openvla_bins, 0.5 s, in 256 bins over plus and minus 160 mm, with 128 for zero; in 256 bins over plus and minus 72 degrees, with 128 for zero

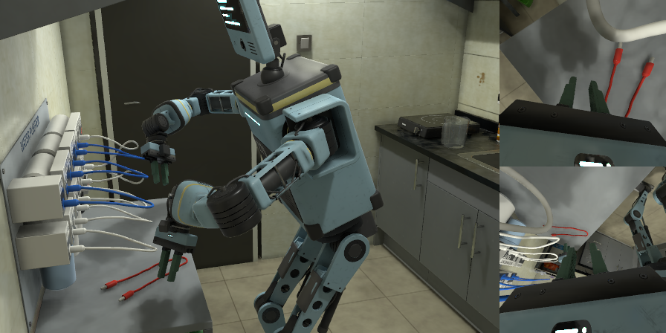R -294 46 1696, 16 90 -40, 66 20 72, 26. L -223 291 1372, -23 97 -7, -84 -16 53, 25. Base. Camera 1532, -1 -95 -31

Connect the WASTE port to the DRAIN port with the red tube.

128 128 128 128 128 128 61 68 138 114 128 128 128 58 128 128 128
